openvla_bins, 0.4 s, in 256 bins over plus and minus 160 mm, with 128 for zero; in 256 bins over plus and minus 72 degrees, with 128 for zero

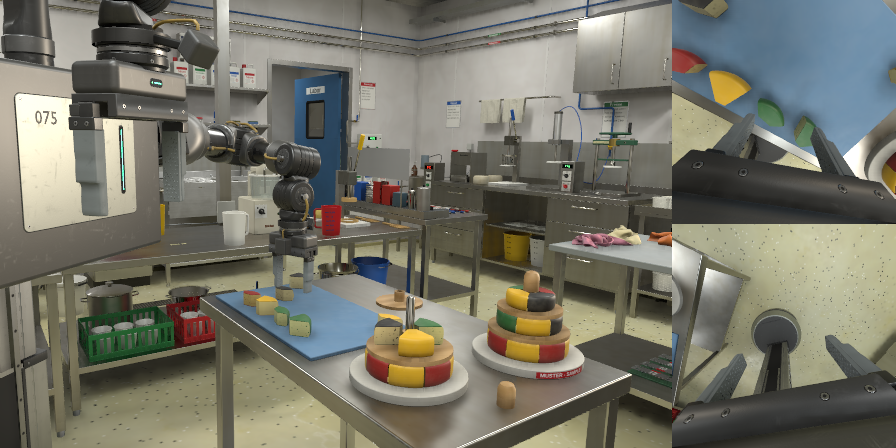R -193 -28 525, -2 99 16, -29 14 -95, 110. L -101 141 1256, -2 99 15, 80 10 -58, 78. Base. Camera 439, 2 -99 -15

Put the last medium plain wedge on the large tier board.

128 128 128 128 128 128 255 91 133 181 128 149 131 181 128 128 128
